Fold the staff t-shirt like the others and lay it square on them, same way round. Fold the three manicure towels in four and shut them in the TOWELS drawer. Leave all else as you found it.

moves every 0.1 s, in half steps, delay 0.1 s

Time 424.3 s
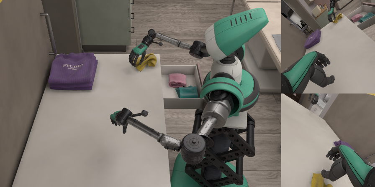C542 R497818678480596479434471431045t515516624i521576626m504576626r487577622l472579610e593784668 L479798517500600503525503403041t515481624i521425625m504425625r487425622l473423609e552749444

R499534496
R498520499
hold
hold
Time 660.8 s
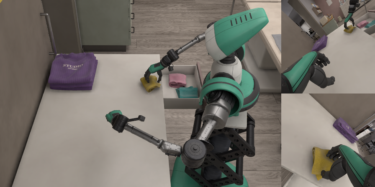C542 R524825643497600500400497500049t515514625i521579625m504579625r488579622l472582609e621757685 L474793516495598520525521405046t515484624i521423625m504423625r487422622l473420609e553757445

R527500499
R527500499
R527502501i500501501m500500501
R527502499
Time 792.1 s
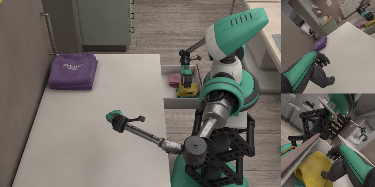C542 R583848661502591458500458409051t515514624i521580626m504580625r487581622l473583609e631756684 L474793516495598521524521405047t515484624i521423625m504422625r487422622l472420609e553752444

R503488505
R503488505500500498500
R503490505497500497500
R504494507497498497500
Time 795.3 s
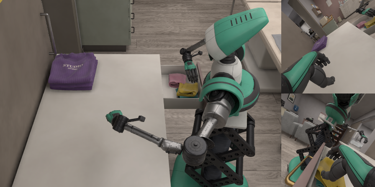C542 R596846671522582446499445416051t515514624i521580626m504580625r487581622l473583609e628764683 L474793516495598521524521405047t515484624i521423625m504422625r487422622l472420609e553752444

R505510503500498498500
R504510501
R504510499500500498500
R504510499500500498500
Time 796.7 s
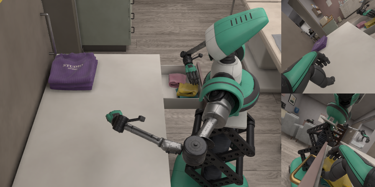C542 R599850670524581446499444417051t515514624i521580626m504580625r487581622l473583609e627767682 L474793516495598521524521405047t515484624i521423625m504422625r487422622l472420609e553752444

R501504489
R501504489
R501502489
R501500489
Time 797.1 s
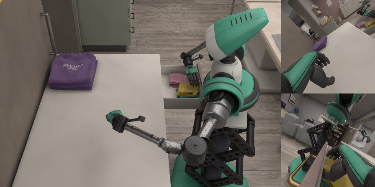C542 R599851668524581446499444417051t515514624i521580626m504580625r487581622l473583609e627767682 L474793516495598521524521405047t515484624i521423625m504422625r487422622l472420609e553752444

R501500489
R501502487
R499500488
R499500488
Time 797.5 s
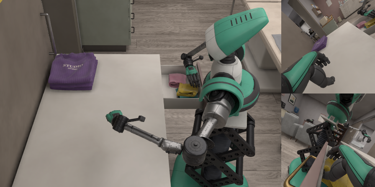C542 R599852665524581446499444417051t515514624i521580626m504580625r487581622l473583609e628767682 L474793516495598521524521405047t515484624i521423625m504422625r487422622l472420609e553752444

R499500490
R498500492
R499498494
hold
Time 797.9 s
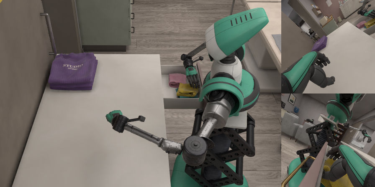C542 R599852663524581446499444417051t515514624i521580626m504580625r487581622l473583609e629766682 L474793516495598521524521405047t515484624i521423625m504422625r487422622l472420609e553752444

hold
hold
R498500500498500500500
R496498499499500502500
R491496498499502504500
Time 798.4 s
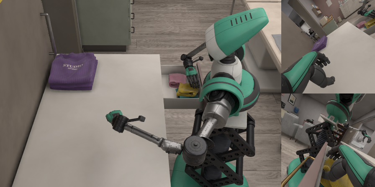C542 R598852663524580445499444417051t515514624i521580626m504580625r487581622l473583609e628766682 L474793516495598521524521405047t515484624i521423625m504422625r487422622l472420609e553752444

R491494498
R489494499501502504500
R490494501501502504500
R490494501499502502500
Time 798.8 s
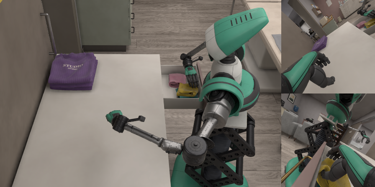C542 R596851663521581445500444417051t515514624i521580626m504580625r487581622l473583609e629765682 L474793516495598521524521405047t515484624i521423625m504422625r487422622l472420609e553752444

R490494501499502502500
R488494501500502502500
R490494501500502502500
R492494500500502502500
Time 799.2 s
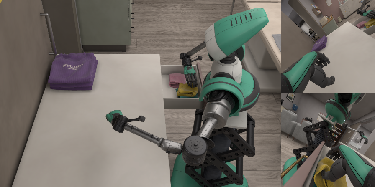C542 R594849663519581445499444417051t515514624i521580626m504580625r487581622l473583609e629765682 L474793516495598521524521405047t515484624i521423625m504422625r487422622l472420609e553752444

R494496501500502502500
hold
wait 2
R498498500
R496498501499500502500
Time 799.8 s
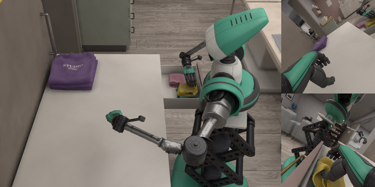C542 R593849663517581445499444417051t515514624i521580626m504580625r487581622l473583609e629765683 L474793516495598521524521405047t515484624i521423625m504422625r487422622l472420609e553752444

R492498500
R490498501499502502500
R488498501499504504500
R490498501497502505500e492498502
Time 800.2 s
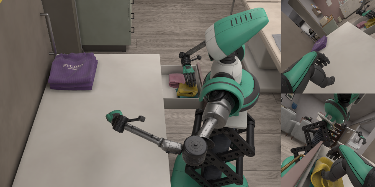C542 R591848663516581444500443418051t515514624i521580626m504580625r487581622l473583609e628765682 L474793516495598521524521405047t515484624i521423625m504422625r487422622l472420609e553752444

R490498501497502503500
R488496501499502502500
R490498501499502502500
R490498501499502502500 L500498500
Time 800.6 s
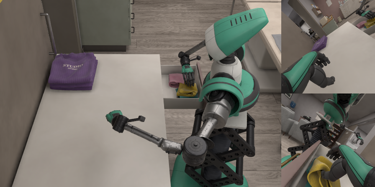C542 R589848663512581442500442419051t515514624i521580626m504580625r487581622l473583609e627765683 L474793516495598521524521405047t515484624i521423625m504422625r487422622l472420609e553752444

R492498500499502502500
R494498501
hold
hold
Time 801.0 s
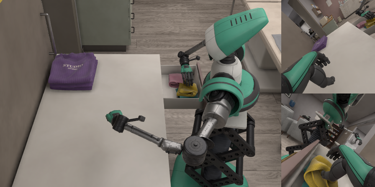C542 R587848664510580441499441419051t515514624i521580626m504580625r487581622l473583609e626766682 L474793516495598521524521405047t515484624i521423625m504422625r487422622l472420609e553752444

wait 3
R499500502502502501500
R495498505505502503500
R494498510507502502500
R493498512507502504500
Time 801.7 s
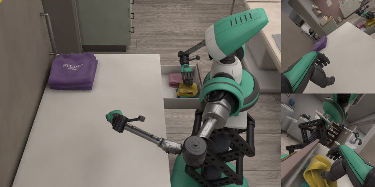C542 R586848664509581443499442418051t515514624i521580626m504580625r487581622l473583609e627765683 L474793516495598521524521405047t515484624i521423625m504422625r487422622l472420609e553752444

R491498515509502504500
R491500515509502504500
R493500514509502504500
R493498514509502504500
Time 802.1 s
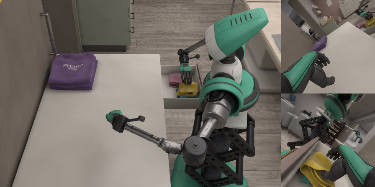C542 R584848667506585448500448415051t515514624i521580626m504580625r487581622l473583609e627764683 L474793516495598521524521405047t515484624i521423625m504422625r487422622l472420609e553752444

R493498512511502503500
R495500512511502503500
R495500514513502503500
R495500514513502503500
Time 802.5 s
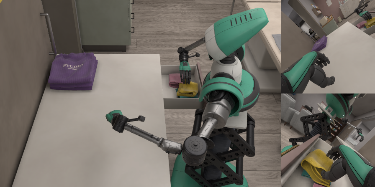C542 R583848670503589454499454411051t515514624i521580626m504580625r487581622l473583609e628761684 L474793516495598521524521405047t515484624i521423625m504422625r487422622l472420609e553752444

R495500512513500503500
R495502514511500503500
R495502514511502503500
R495502514513502503500
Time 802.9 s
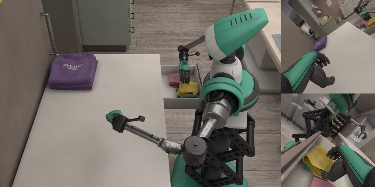C542 R582848673501593463500463407051t515514624i521580626m504580625r487581622l473583609e629758684 L474793516495598521524521405047t515484624i521423625m504422625r487422622l472420609e553752444

R497502513513500503500
R495500514511500501500
R495500514511500501500
R496502516513500501500
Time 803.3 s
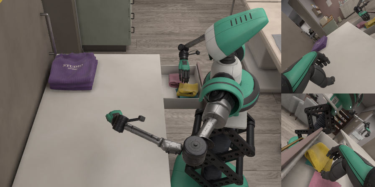C542 R581849676500596471500471404051t515514624i521580626m504580625r487581622l473583609e630756685 L474793516495598521524521405047t515484624i521423625m504422625r487422622l472420609e553752444

R498502515513500501500
R498500515510500499500
R497500511508500500500
R498502509506500500500
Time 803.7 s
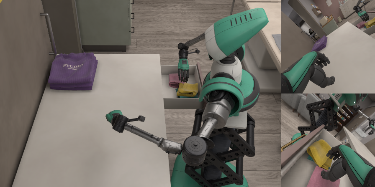C542 R580849680499598480500480402051t515514624i521580626m504580625r487581622l473583609e631754685 L474793516495598521524521405047t515484624i521423625m504422625r487422622l472420609e553752444

hold
hold
hold
R502498500500500498500
R506496499497500497500
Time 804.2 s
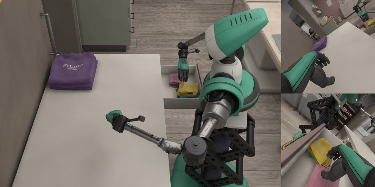C542 R580850681499598482500482402051t515514624i521580626m504580625r487581622l473583609e631754685 L474793516495598521524521405047t515484624i521423625m504422625r487422622l472420609e553752444

R507496496495500497500
R509496494495500497500
R509496494493498498500
R509494496493498496500
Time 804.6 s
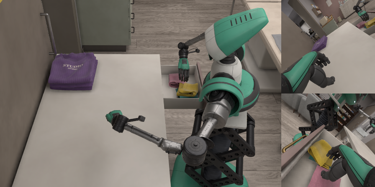C542 R581849680501598480499480402051t515514624i521580626m504580625r487581622l473583609e631754685 L474793516495598521524521405047t515484624i521423625m504422625r487422622l472420609e553752444

R509496496493500496500
R507496496495500495500
R509496496495498495500
R509496496493498496500
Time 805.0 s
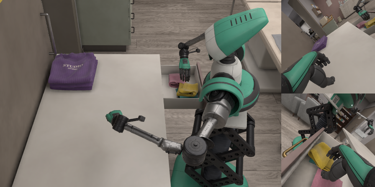C542 R583848679504597475499475403051t515514624i521580626m504580625r487581622l473583609e631755685 L474793516495598521524521405047t515484624i521423625m504422625r487422622l472420609e553752444

R509498496493500496500
R509498496493500496500
R511498495493498498500
R511498495493498498500
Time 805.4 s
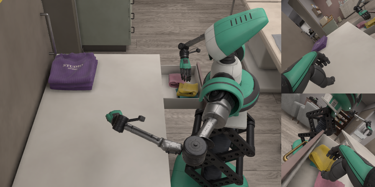C542 R585847678507595470499470405051t515514624i521580626m504580625r487581622l473583609e630756685 L474793516495598521524521405047t515484624i521423625m504422625r487422622l472420609e553752444

R509498494495500495500
R509498494495500495500
R509500496493498496500
R511500495493498496500
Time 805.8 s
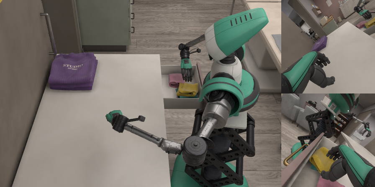C542 R587847677510593466499466406051t515514624i521580626m504580625r487581622l473583609e630757684 L474793516495598521524521405047t515484624i521423625m504422625r487422622l472420609e553752444

R509500496493498496500
R511500495493498496500
R509500496493498498500
R511502495495498497500
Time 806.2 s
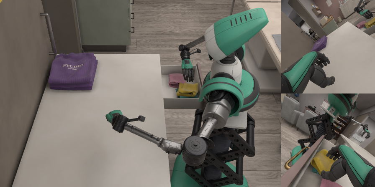C542 R590847676513591461499460408051t515514624i521580626m504580625r487581622l473583609e629759684 L474793516495598521524521405047t515484624i521423625m504422625r487422622l472420609e553752444

R509502496495498495500
R509502496493498496500
R509502496493500498500
R511502495495500497500
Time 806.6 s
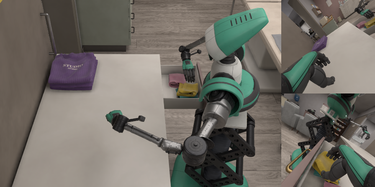C542 R592847675516589457500456410051t515514624i521580626m504580625r487581622l473583609e629761684 L474793516495598521524521405047t515484624i521423625m504422625r487422622l472420609e553752444

R511502495495498497500
R509502496493498496500
R509502496493498496500
R509502496493498498500
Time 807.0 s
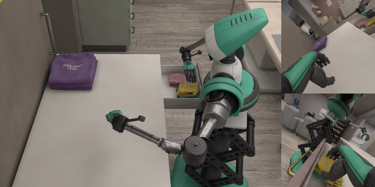C542 R594848674519586453499452412051t515514624i521580626m504580625r487581622l473583609e628762683 L474793516495598521524521405047t515484624i521423625m504422625r487422622l472420609e553752444

R509504496495498497500
R509504496493498496500
R509504496493498496500
R509504496493498496500
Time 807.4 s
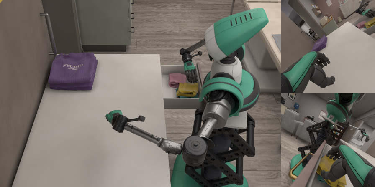C542 R596848673521583449499448415051t515514624i521580626m504580625r487581622l473583609e627765683 L474793516495598521524521405047t515484624i521423625m504422625r487422622l472420609e553752444

R509504494495498497500
R509504494
R508506492498500499500
R506506492
